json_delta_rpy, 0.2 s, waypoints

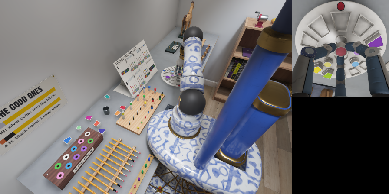R 262 -541 66, 1 0 -100, 100 -10 1, 22, tips 0 -18 146, 17 10 146, -16 10 146. Base. Camera 16 497 822, 33 -63 -70, -88 -48 2

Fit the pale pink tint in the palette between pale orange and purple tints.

{"arm": {"position": {"x": 0.8, "y": 0.6, "z": -5.3}, "grip": 0.05, "thumb": {"thumb_x": 0.0, "thumb_y": 5.8, "thumb_z": -2.3}, "index": {"index_x": -7.1, "index_y": -4.2, "index_z": -3.0}, "middle": {"middle_x": 6.9, "middle_y": -3.4, "middle_z": -3.0}}, "base": {"forward": -0.1, "left": 0.0, "turn_left": 0.0}}
